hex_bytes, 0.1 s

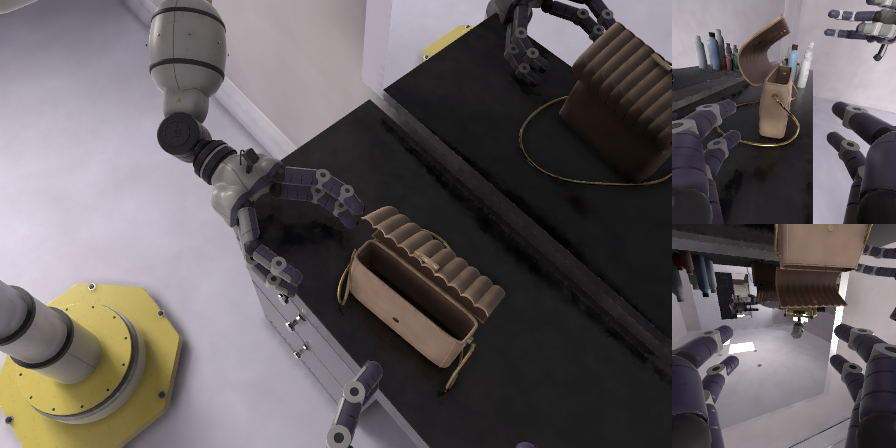R 129 701 87, 48 6 88, -88 2 47, 169, tips 29 -98 235, 29 97 235, -29 98 235, -29 -97 235. L -24 916 426, 78 15 -60, -59 -11 -80, 160, tips 29 93 235, 29 -93 235, -29 -93 234, -29 93 234. Camera 1018, 0 89 46, 100 0 0

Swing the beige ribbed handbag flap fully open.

80080080080080080028480080080080080080080080080080080080084983971B800800800352800800800800800800800800800800800800
